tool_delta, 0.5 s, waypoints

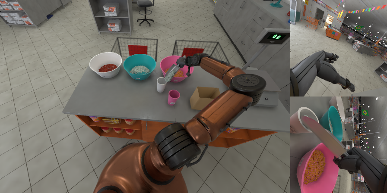R 265 568 671, 23 88 41, -79 -8 61, 0, tips 28 53 93, 18 35 53, 6 33 53, -8 31 48. L -636 423 71, 2 28 96, 100 -8 0, 81, tips 13 10 103, 18 -89 104, 3 -89 105, -11 -90 102. Camera 769, 0 82 57, 100 0 0

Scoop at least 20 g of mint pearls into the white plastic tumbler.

R499519488512489487500t498505497i500500497m500501499r500502498 L500500500
